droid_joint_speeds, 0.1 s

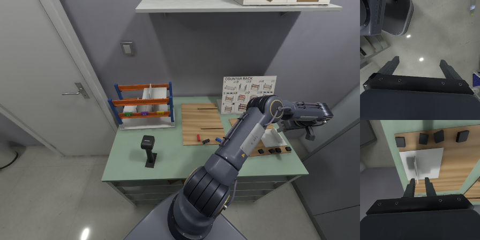R joints 88 50 -48 48 65 75 -89, -38 -817 102, 25 -19 -95, 63 78 1, 26. L joints 43 -29 -22 123 -21 67 -39, 89 440 253, 0 0 -100, -34 94 0, 110. Torso joints 415. Base. Head -45 48. Camera 25 -58 743, 47 -47 -75, -71 -71 0

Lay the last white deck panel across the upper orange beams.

[0.02, 0.09, 0.04, -0.04, 0.02, -0.06, 0.00, 0.77, 0.00, 0.00, -0.01, 0.00, 0.00, 0.00, 0.00, 0.00, 0.000, 0.000, 0.000, 0.00, 0.00, 0.00]
